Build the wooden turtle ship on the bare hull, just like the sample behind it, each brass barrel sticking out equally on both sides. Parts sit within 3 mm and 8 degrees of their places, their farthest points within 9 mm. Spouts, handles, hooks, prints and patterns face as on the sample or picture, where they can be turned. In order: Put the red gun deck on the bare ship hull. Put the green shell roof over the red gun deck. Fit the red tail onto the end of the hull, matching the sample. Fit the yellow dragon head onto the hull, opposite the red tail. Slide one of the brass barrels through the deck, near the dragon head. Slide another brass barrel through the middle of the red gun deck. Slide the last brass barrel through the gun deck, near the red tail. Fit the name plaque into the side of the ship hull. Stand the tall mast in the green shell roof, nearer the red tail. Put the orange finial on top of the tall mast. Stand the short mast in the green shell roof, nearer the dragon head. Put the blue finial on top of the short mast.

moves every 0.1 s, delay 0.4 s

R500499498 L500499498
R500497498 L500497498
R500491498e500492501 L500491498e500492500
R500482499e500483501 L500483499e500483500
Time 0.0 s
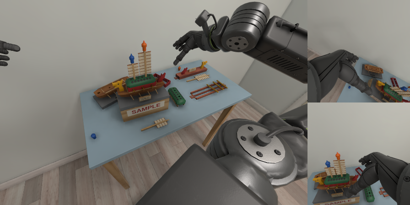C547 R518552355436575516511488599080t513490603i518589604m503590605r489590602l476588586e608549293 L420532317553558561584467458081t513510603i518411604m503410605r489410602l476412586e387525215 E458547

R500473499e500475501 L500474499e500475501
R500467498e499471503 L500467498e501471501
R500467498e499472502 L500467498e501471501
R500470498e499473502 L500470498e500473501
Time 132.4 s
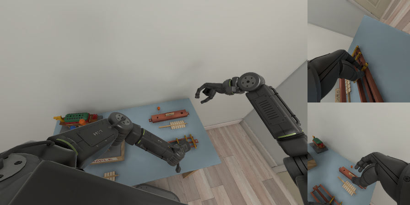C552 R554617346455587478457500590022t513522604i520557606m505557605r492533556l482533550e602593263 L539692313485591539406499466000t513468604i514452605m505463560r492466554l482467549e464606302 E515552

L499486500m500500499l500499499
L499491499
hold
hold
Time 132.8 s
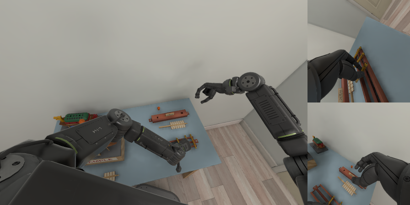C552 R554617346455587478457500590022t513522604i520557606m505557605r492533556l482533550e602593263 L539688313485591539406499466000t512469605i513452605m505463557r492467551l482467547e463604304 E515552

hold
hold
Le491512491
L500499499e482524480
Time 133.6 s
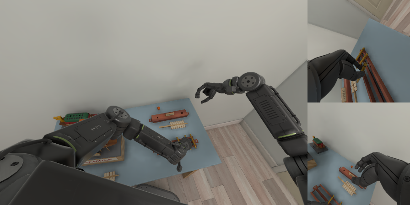C552 R554617346455587478457500590022t513522604i520557606m505557605r492533556l482533550e601593263 L539684313485591539406499466000t513469605i514452606m505463556r492466550l482466546e462603305 E515552

Lt501491497e490530451
Lt501490497i502509497m500500498r500499498l500499498e495527448
Li502510496m500500498e501523447
L497496501500500501500r500499498e503515462
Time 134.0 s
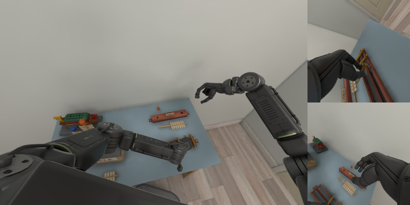C552 R554617346455587478457500590022t513522604i520557606m505557605r492533556l482533550e602593263 L540684313485591538406499466000t513469605i513452606m505463557r492466550l482466546e455614294 E515552

L496491503498500503500t501490497m500499498e503506483
L495481506495500507500t501489496l500500499
L493473509491500510500
L490463513488499513500
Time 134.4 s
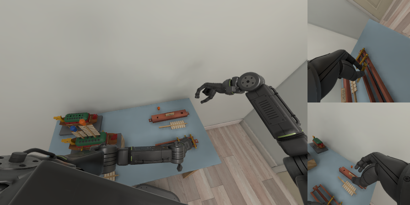C552 R554617346455587478457500590022t513522604i520557606m505557605r492533556l482533550e601593264 L540684313485591538406499466000t513468604i514453605m505463555r492465548l482465544e452623278 E515552

L486455516485499514500e507484535
L481449519482497514500e504475549
L477445522481496513500e496454574
L471445525481493512500e487435587
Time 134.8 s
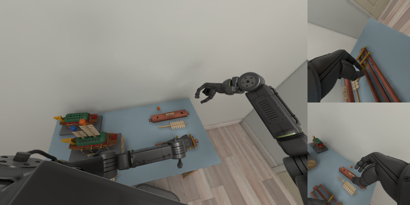C552 R554617346455587478457500590022t513522604i520557606m505557605r492533556l482533550e601593264 L538680315479592534406491466000t513468604i514453605m505462553r492464547l482465543e453624276 E515552

L463447528482490510500e479424584
L456450529483487507500e471428565
L452452527485486504500e465437545
L450455525488485501500e459444531
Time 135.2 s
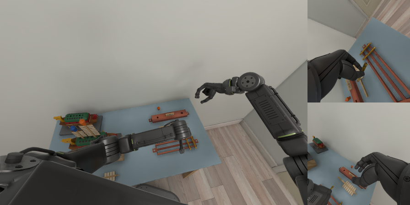C552 R554617346455587479457500590022t513522604i520557606m505557605r492533556l482533550e601593264 L533667320467592519409474467000t513468604i514453605m505462553r492464547l481465543e454617290 E515552

L447458524492485499500e454445523
L444461522495486498500e449445515
L442463520497486497500e446448507
L440465517499487497500e443458496
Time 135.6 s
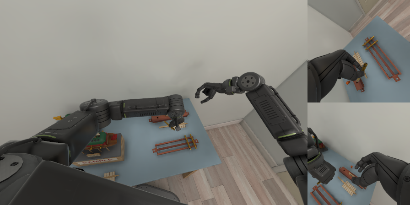C552 R554617346455587478457500590022t513522604i520557606m505557605r492533556l482533550e601593263 L520648329457590495416458464000t513468604i514453605m505462553r492464547l481465543e445595313 E515552

L438468514501488497500e441469486
L436470511504490497500e441476478
L435472508506492497500e442479472
L435474506509494498500e444481467
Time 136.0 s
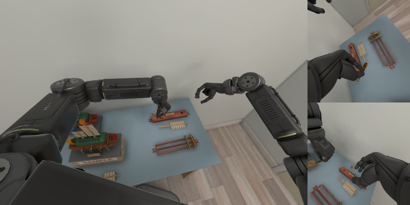C552 R554617346455587478457500590022t513522604i520557606m505557605r492533556l482533550e602593263 L503635336461590483422457455000t513468604i514453605m505462553r492464547l481465543e428577319 E515552

L435476503510496498500e445481461
L435479500512498500500e447480456
L434481498512499501500
L434484496513502502500
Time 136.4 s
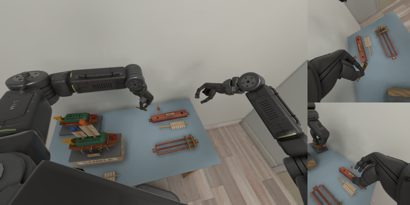C552 R554617346455587478457500590022t513522604i520557606m505557605r492533556l482533550e602593263 L483626340467592481426462445000t513468604i514453605m505462553r492464547l481465543e409568312 E515552

L433486494514504503500
L433491491515506504500
L433494489515507505500
L434500488515509506500
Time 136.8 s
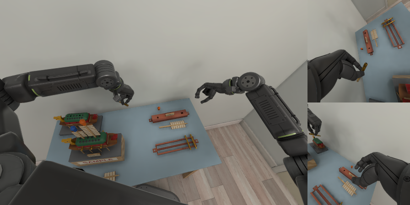C552 R554617346455587478457500590022t513522604i520557606m505557605r492533556l482533550e602593263 L462618342469595492427471438000t513468604i514453605m505462553r492464547l481465543e391561298 E515552

L434504487514510506500
L435510486514512507500
L436516485513513508500e493481448
L438522485511514508500
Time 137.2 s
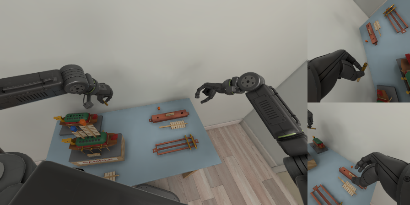C552 R554617346455587478457500590022t513522604i520557606m505557605r492533556l482533550e602593263 L440615341466593510425479438000t513468604i514453605m505462553r492464547l481465543e378555278 E515552

L440527485510514508500
L442533485508515508500
L445537486507515508500
L454536488505513507500
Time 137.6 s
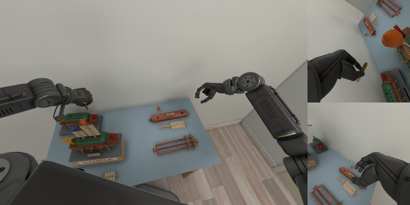C552 R554617346455587478457500590022t513522604i520557606m505557605r492533556l482533550e602593264 L420617338462589527419483444000t513468604i514453605m505462553r492464547l481465543e373547258 E515552

L464532491503510505500
L472527493501508504500e507485538
L476526494501507504500
L473534494500509504500
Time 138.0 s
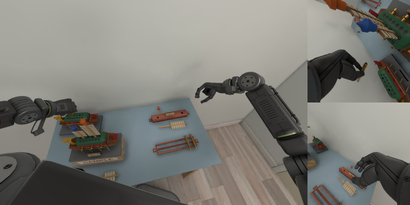C552 R554616346455587478457500590022t513522604i520557606m505557605r492533556l482533550e602593264 L401626334461581543412481456000t513468604i514453605m505462553r492464547l481465543e373542251 E515552

L468543493499510504500
L465552491497511503500
L465556491496511503500
L468557492496511503500
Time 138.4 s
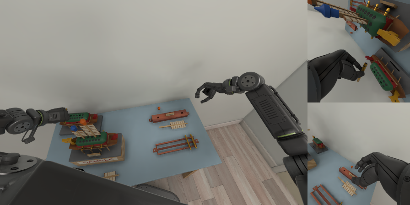C552 R554617346455587478457500590022t513522604i520557606m505557605r492533556l482533550e602593264 L387638331462577551409477467000t513468604i514453605m505462553r492464547l481465543e375537261 E515552

L471555493495510503500
L479548496496507502500
L487540499
L494531502498501501500
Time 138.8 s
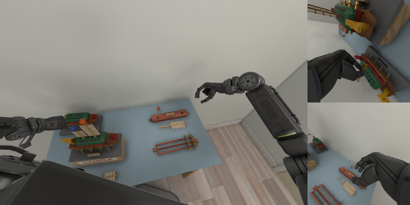C552 R554616346455587478457500590022t513522604i520557606m505557605r492533556l482533550e602593264 L377653330466577554406473479000t513468604i514453605m505462553r492464547l481465543e375546270 E515552

L498523504
L500514503500500501500
hold
hold
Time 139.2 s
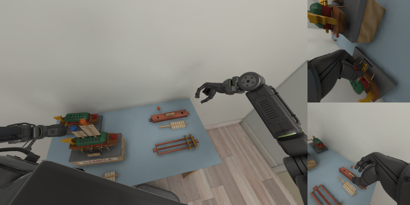C552 R554616346455587478457500590022t513522604i520557606m505557605r492533556l482533550e603593264 L369671329469579553405471489000t513468604i514453605m505462553r492464547l481465543e377564271 E515552

hold
hold
Lt502490497
hold
